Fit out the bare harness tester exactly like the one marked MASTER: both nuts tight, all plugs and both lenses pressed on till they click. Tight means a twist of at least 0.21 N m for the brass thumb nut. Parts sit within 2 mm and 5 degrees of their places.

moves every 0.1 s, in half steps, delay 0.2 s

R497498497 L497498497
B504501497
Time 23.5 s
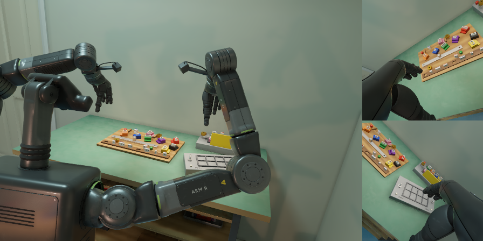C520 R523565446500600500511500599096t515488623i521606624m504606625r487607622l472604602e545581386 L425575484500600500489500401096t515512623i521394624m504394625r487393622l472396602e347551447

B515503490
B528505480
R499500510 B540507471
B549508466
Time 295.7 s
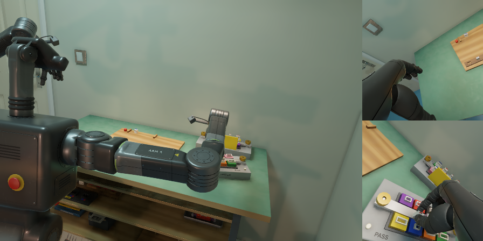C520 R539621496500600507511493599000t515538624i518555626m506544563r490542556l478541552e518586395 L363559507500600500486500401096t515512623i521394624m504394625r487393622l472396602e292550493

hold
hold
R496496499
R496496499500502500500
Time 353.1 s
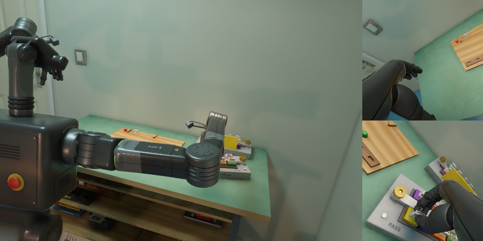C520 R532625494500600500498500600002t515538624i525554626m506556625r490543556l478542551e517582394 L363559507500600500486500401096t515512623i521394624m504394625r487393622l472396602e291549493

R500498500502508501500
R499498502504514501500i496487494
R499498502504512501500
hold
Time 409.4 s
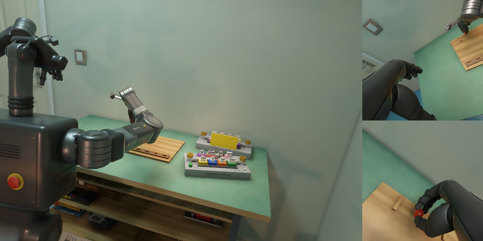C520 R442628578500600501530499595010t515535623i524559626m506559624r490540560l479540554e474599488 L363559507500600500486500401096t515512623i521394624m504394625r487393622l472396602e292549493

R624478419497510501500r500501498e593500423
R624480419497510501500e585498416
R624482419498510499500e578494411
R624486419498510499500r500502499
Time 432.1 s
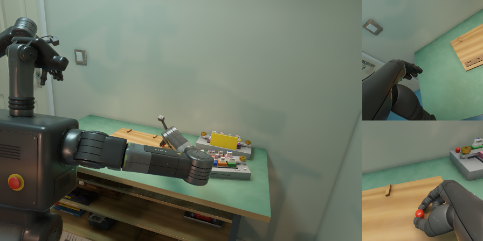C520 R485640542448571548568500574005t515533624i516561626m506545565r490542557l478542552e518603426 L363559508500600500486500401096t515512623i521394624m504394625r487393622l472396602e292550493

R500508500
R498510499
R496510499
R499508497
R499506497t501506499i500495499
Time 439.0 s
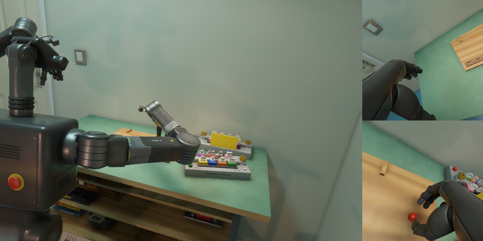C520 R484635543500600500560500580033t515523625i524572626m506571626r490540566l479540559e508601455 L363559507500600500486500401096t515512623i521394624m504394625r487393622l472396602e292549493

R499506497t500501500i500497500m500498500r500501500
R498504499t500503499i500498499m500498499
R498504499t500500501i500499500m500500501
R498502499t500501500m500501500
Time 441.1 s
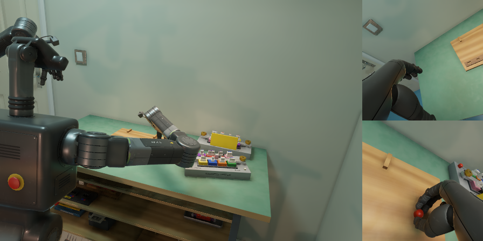C520 R485642543500600500559500580013t515532624i524561625m506561626r490540566l478539559e509604454 L363559507500600500486500401096t515512623i521394624m504394625r487393622l472396602e292549493

R532436482502502501500t502522492i498491497m499491495
R565430461502504501500t502520493r500500497l501501497
R596438445500504500500i499490497m499490496r500500497
R612448436499504502500i498488496l500500498e539464414
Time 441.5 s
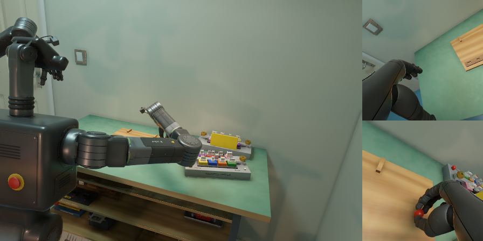C520 R488634540500600501560499580009t516536623i524560625m506560624r490540563l479540557e510602452 L363560508500600500486500401096t515512623i521394624m504394625r487393622l472396602e292549493

R620460432499504502500r500500497l500500498
R620468430500506500500t501518493l500500498
R622470431
R620476432498504499500r500501497l500501498
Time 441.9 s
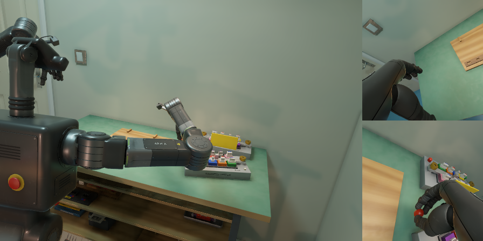C520 R511625528499600501562500578008t516536624i524560625m505559624r490540560l479540555e517595436 L363559507500600500486500401096t515512623i521394624m504394625r487393622l472396602e292550493

R622478431500504500500
R623484429500506500500
R625486430m500492497r500501498l500501498
R625492430501504498500
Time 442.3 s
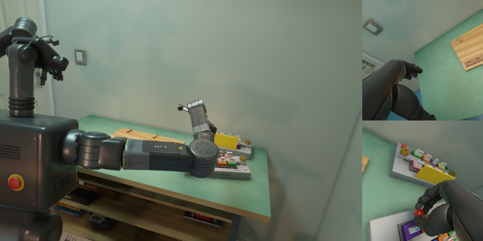C520 R535621514499600500565500576008t516536624i524560625m505559624r490541557l478541553e520591420 L363559507500600500486500401096t515512623i521394624m504394625r487393622l472396602e292550493

R622496431501506498500
R622502431t501518493r499501499
R618512431501506498500
R609530437501506498500
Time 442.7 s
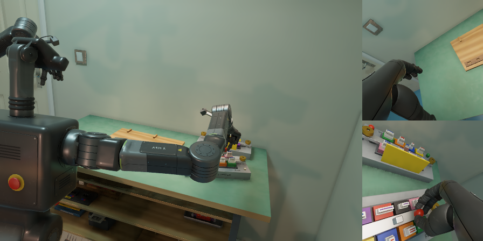C520 R560620500500600500567500574008t516536623i524560625m505559625r490542556l478542551e520588409 L363559507500600500486500401096t515512623i521394624m504394625r487393622l472396602e292550493

R581544452500506500500
R543554475
R512546491
R498524499
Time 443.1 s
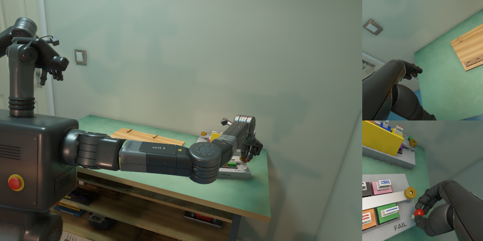C520 R580627489499600500570500572008t515536623i524560625m505559625r490542556l478542551e520587407 L363559507500600500486500401096t515512623i521394624m504394625r487393622l472396602e292550493

hold
hold
hold
hold
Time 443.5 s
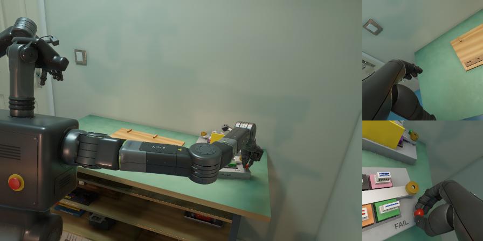C520 R580632489500600500570500572008t515536623i524560625m505559625r490542556l478542551e519587406 L363559507500600500486500401096t515512623i521394624m504394625r487393622l472396602e292550493

hold
hold
R496496501
hold
Rt500517493r500501500
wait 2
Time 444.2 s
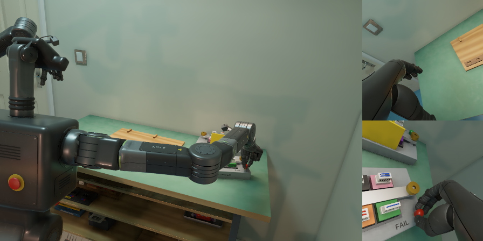C520 R580632489500600500570500572008t515536623i524560625m505559625r490543556l478542551e519587406 L363559507500600500486500401096t515512623i521394624m504394625r487393622l472396602e292550493

R496498499499500496500
R494500498498500493500
R494504498
R498506499499500497500
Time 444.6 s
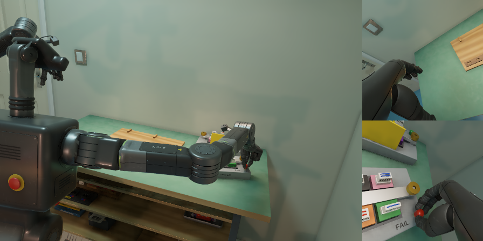C520 R580632489501600500570499572008t514536623i524559625m505559625r490543556l478542551e519587406 L363559507500600500486500401096t515512623i521394624m504394625r487393622l472396602e292550493

R498506499
R498506499
R499506497
hold
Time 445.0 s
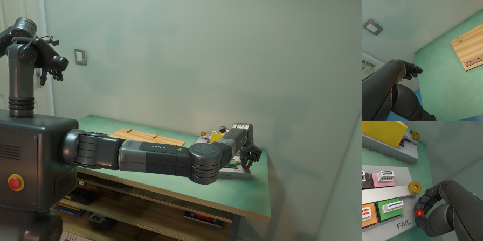C520 R580633489503600499570498572008t514536623i524559625m505559625r490543556l478542551e519587405 L363559507500600500486500401096t515512623i521394624m504394625r487393622l472396602e292550493

Rt503518494i498490496
hold
hold
R498498499
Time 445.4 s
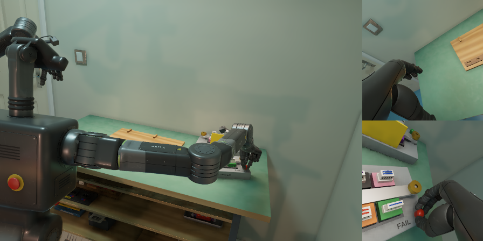C520 R580634489503600500570498572008t514535623i524558625m505559625r490543556l478542551e519587405 L363559507500600500486500401096t515512623i521394624m504394625r487393622l472396602e292550493

R498492499
R498488499
R498484499
R496486499
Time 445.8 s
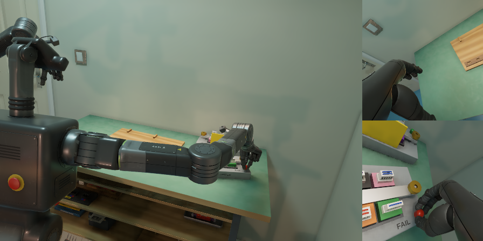C520 R580633489503600499570499572008t514535624i524558625m505559625r490543556l478542551e519587406 L363559507500600500486500401096t515512623i521394624m504394625r487393622l472396602e292550493

R496490499
hold
Rt504519493
hold
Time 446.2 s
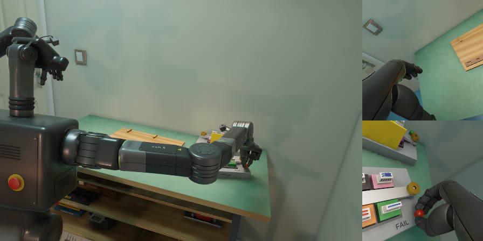C520 R580632489503600499570499572008t514535624i524558625m505559625r490543556l478542551e519587406 L363559507500600500486500401096t515512623i521394624m504394625r487393622l472396602e292550493

R498498499498500495500
R496498501495500485500
R493498502493500478500
R490500503492500474500
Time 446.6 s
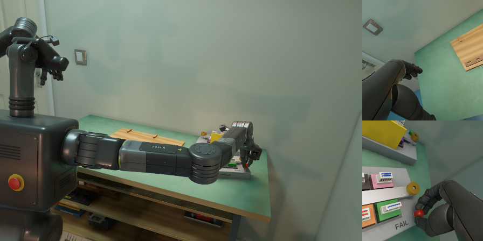C520 R580632489505600498570498572008t515535624i524559625m505559625r490543556l478542551e519587406 L363559507500600500486500401096t515512623i521394624m504394625r487393622l472396602e292550493

R493500502495500479500
R496502501
R498504499
R498506499
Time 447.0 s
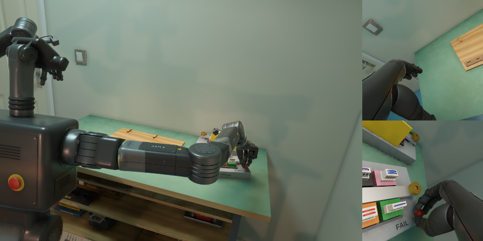C520 R579632489520598494569491572008t515535624i524559625m505559625r490543556l478542551e519586404 L363559507500600500486500401096t515512623i521394624m504394625r487393622l472396602e292550493

R498508499
R498506499
R496506499
hold
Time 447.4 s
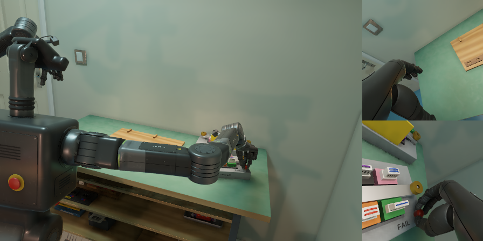C520 R579634489520598494569491572008t515535624i524559625m505559625r490543556l478542551e519586404 L363559507500600500486500401096t515512623i521394624m504394625r487393622l472396602e292550493

hold
hold
R498504499i497489496
R498512499
R498516499
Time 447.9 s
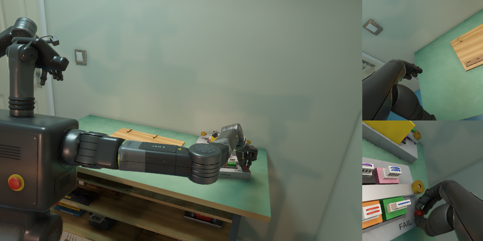C520 R579635489520598494569491572008t515535624i524559625m505559625r490543556l478542551e519586404 L363559507500600500486500401096t515512623i521394624m504394625r487393622l472396602e292550493

R496516499
R498516499
R498516499
R498510499
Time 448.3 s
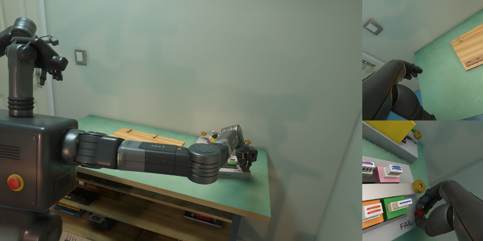C520 R579636489520598494569490572008t514536623i523559625m505559625r490543556l478542551e519586404 L363559507500600500486500401096t515512623i521394624m504394625r487393622l472396602e292550493

R498502499t504517493m501490495
R498500499
hold
hold
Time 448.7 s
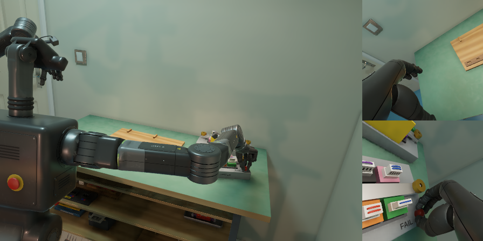C520 R579636489520598494569490572008t514536623i523559625m505560625r490543556l478542551e519586404 L363560507500600500486500401096t515512623i521394624m504394625r487393622l472396602e292550493

hold
R496496501
R496492501
hold
hold
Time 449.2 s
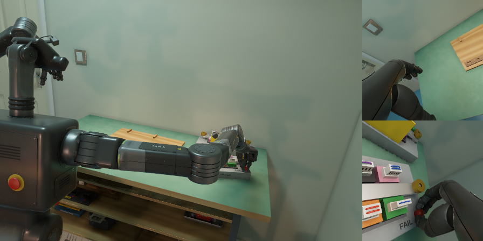C520 R580636489520598494569491572009t515536623i523559625m506560625r490543556l478542551e519586404 L363559507500600500486500401096t515512623i521394624m504394625r487393622l472396602e292550493

hold
Rt502509497i499494498m500495498
Rt500499500i500499500m500499500
Ri500501500m500501500
Rt500498500i500502500m500502500
Rt500498500i499502500m500502499
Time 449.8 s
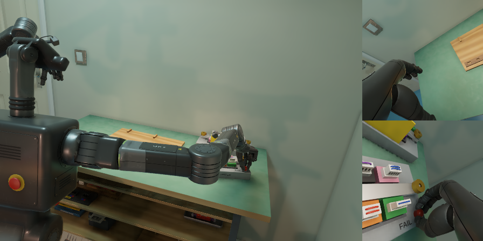C520 R580635489520598493569491572011t515534623i524560625m506561626r490543556l478542551e519586404 L363559507500600500486500401096t515512623i521394624m504394625r487393622l472396602e291550493

Rt500497500i500503500m500502499
Rt500495500i500505500m500505499r500498504l500499503
Rt500495501m500505500
Rm500503500r500498507l501498506
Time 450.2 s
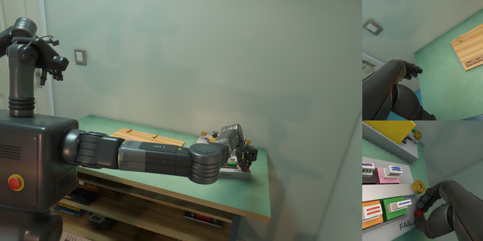C520 R579635490520598494569491572017t514532623i523563625m506564625r490543556l478542551e519586404 L363559507500600500486500401096t515512623i521394624m504394625r487393622l472396602e291550493

Rt501497501r500500504l500499504
R499480497t501494500i500506500m500504500r500500504l500500503
R499452497t501489500i500511500m500510500r500500502l500500502
R491416495499500502500t500484500i500516500m500515500r500500502
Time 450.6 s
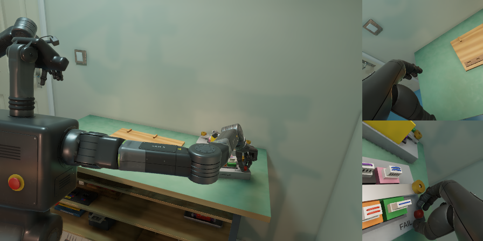C520 R579635490520598494569491572025t515527624i524567625m506568625r490541562l478540557e519586404 L363559507500600500486500401096t515512623i521394624m504394625r487393622l472396602e292550493

R480386491502500507500t500487500i500513500m500513500r500500502
R457374483504500512500l501500501
R430384469507500517500r500499501e499492478
R407408458506500519500r500499501e493492459
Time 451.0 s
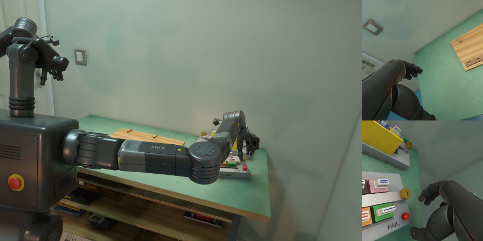C520 R577618489517598495569492572056t515512624i524583625m506583625r490541565l478540558e519586404 L363559507500600500486500401096t515512623i521394624m504394625r487393622l472396602e292550493

R390432451506500519500t500499500l500499501e488492443
R393460454505500517500e485490440
R413480463504500514500
R442494477
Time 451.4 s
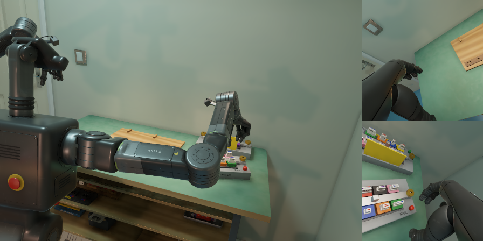C520 R558601481505600499570497572060t515509624i524584625m506584625r490540566l479539559e518584396 L363559507500600500486500401096t515512623i521394624m504394625r487393622l472396602e292550493

R472498490500500506500
hold
hold
hold
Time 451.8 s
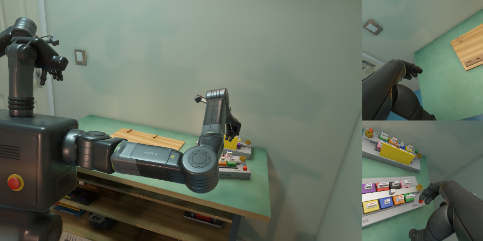C520 R548600477500600501570499572060t515509624i524584625m506584625r490540566l478539560e515583389 L363559507500600500486500401096t515512623i521394624m504394625r487393622l472396602e292550493

hold
hold
hold
hold
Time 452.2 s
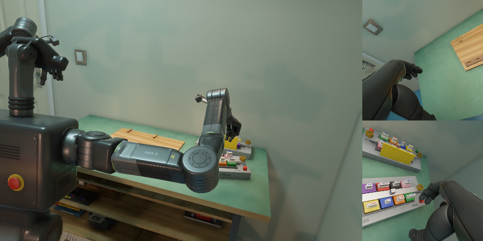C520 R548600477500600500570500572060t515509624i524584625m506584625r490540566l478539560e516583389 L363559507500600500486500401096t515512623i521394624m504394625r487393622l472396602e292550493

hold
hold
hold
hold
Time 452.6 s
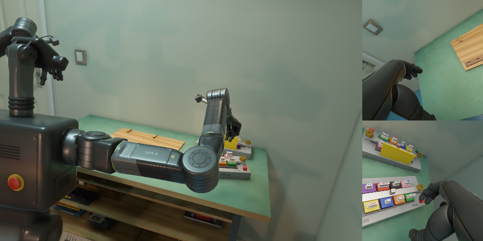C520 R548600477500600500570500572060t515509624i524584625m506584625r490540566l478539560e516583389 L363559507500600500486500401096t515512623i521394624m504394625r487393622l472396602e292550493

done
